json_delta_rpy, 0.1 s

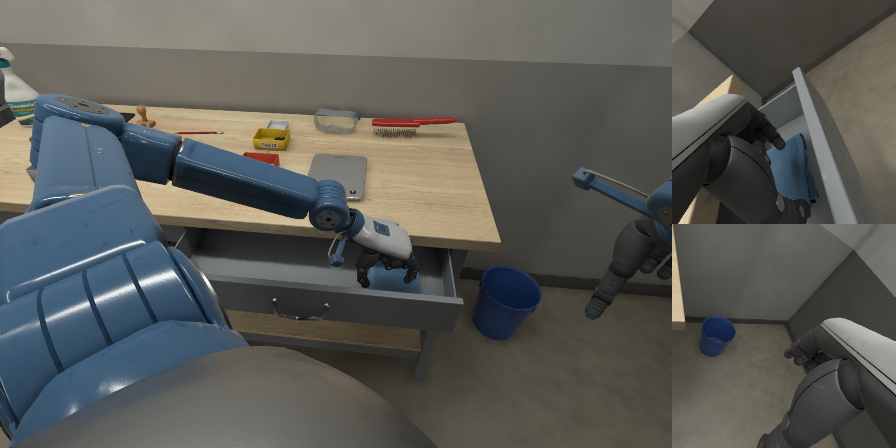R 699 83 1038, 0 0 -100, 100 0 0, 136, tips 21 -16 175, 30 148 177, 6 149 178, -18 150 173, -40 147 146. L 562 447 800, 9 1 -100, -82 56 -7, 55, tips 21 -14 177, 22 -118 178, 8 -62 105, -14 -57 94, -30 -56 84. Camera 109 70 1498, 46 59 -67, 79 -62 0

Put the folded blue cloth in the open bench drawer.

{"left": {"position": {"x": 1.3, "y": -1.6, "z": -3.8}, "rotation": {"roll": -0.5, "pitch": -0.7, "yaw": 1.3}, "grip": 0.30, "thumb": {"thumb_x": 0.1, "thumb_y": -3.5, "thumb_z": 0.0}, "index": {"index_x": 0.0, "index_y": 3.9, "index_z": 0.0}}}
